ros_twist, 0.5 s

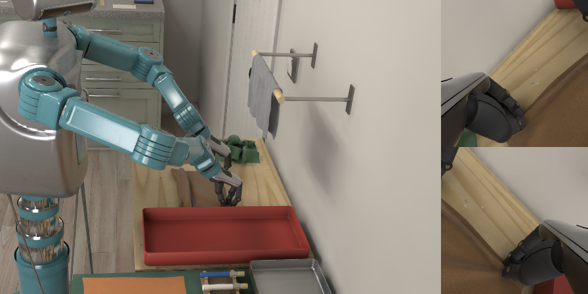R 566 -127 15, 1 0 -100, 100 7 1, 0, tips 14 40 125, 21 50 126, 3 49 126. L 563 56 14, 1 -1 -100, -100 4 -1, 0, tips 16 -43 122, 20 -55 125, 4 -53 123. Base. Camera 262 -1662 1019, 15 87 -46, 99 -14 8

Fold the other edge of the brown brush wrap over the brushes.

right_twist: {linear: {x: -0.018, y: 0.001, z: 0.038}, angular: {x: 0.00, y: 0.00, z: 0.00}}
right_gripper: {position: 0.000}
right_thumb: {thumb_x: 0.000, thumb_y: 0.000, thumb_z: 0.000}
right_index: {index_x: 0.000, index_y: 0.000, index_z: 0.000}
right_middle: {middle_x: 0.000, middle_y: 0.000, middle_z: 0.000}
left_twist: {linear: {x: -0.017, y: -0.002, z: 0.039}, angular: {x: 0.00, y: 0.00, z: 0.00}}
left_gripper: {position: 0.000}
left_thumb: {thumb_x: 0.000, thumb_y: 0.000, thumb_z: 0.000}
left_index: {index_x: 0.000, index_y: 0.000, index_z: 0.000}
left_middle: {middle_x: 0.000, middle_y: 0.000, middle_z: 0.000}
cmd_vel: {linear: {x: 0.000, y: 0.000}, angular: {z: 0.000}}
